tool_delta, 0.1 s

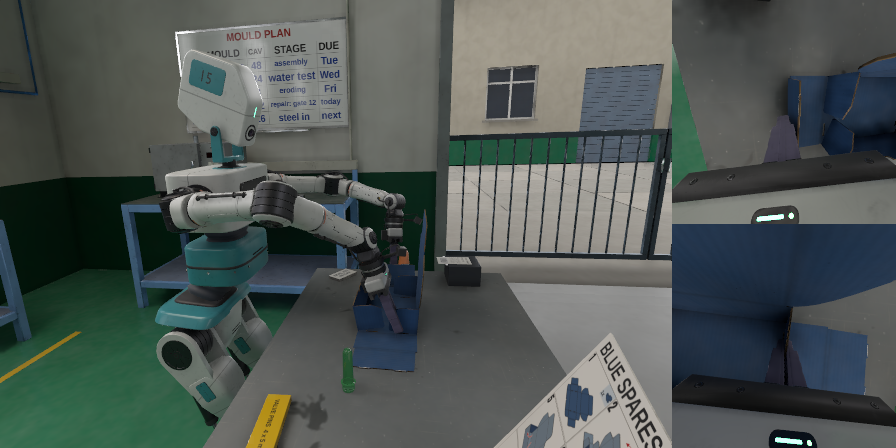R 149 521 946, 35 93 -8, -21 0 -98, 2. L 187 504 1287, -5 97 -24, -5 -24 -97, 0. Base. Camera 544, -1 23 97, 100 4 0

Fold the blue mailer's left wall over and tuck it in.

R494500510501497499498 L499519486500501503500
